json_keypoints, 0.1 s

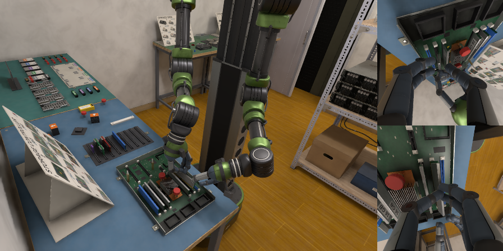R 444 182 60, -21 12 -97, -97 8 22, 0, tips 0 -1 141, 12 6 146, -12 6 146. L 444 268 74, 19 -63 -75, 88 -23 41, 19, tips 0 19 146, 12 -17 147, -12 -17 147. Base. Camera 908 609 702, -62 -55 -57, -70 71 7
{"right": {"points": [468.9, 166.8, 176.9, 453.9, 180.8, 58.3, 434.5, 182.4, 62.6], "thumb": [0.0, -1.4, 141.1], "index": [11.5, 6.0, 146.0], "middle": [-11.5, 6.4, 145.6]}, "left": {"points": [421.9, 344.4, 163.6, 461.5, 263.9, 81.6, 427.3, 272.8, 65.6], "thumb": [0.0, 18.8, 145.8], "index": [11.5, -17.1, 146.6], "middle": [-11.5, -17.2, 146.6]}, "base": [0.0, 0.0, 0.000]}

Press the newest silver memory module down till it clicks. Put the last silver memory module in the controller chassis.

{"right": {"points": [468.8, 166.8, 177.1, 453.9, 180.8, 58.4, 434.4, 182.4, 62.7], "thumb": [0.0, 16.9, 129.2], "index": [11.5, -12.5, 135.7], "middle": [-11.5, -10.8, 136.1]}, "left": {"points": [423.3, 343.9, 161.1, 461.9, 263.9, 78.1, 425.0, 268.9, 65.5], "thumb": [0.0, 19.1, 145.9], "index": [11.5, -17.5, 146.7], "middle": [-11.5, -17.5, 146.7]}}
